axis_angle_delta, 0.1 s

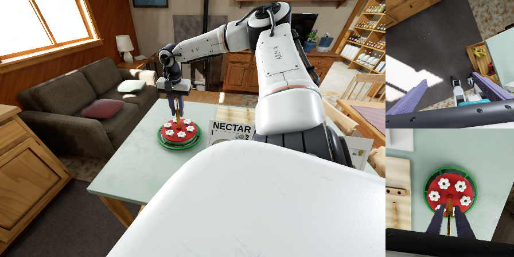R 443 -550 139, 4 -13 -99, 96 26 0, 28. L 464 177 409, 0 0 -100, 0 -100 0, 128. Base. Head -62 40. Camera 110 -75 525, 36 -68 -64, -88 -47 0

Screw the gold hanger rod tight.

right position: 0.0 0.0 0.4; rotation: 0.96 0.29 0.00 5.9
left position: 0.0 0.0 0.0
base: 0.0 0.0 0.0
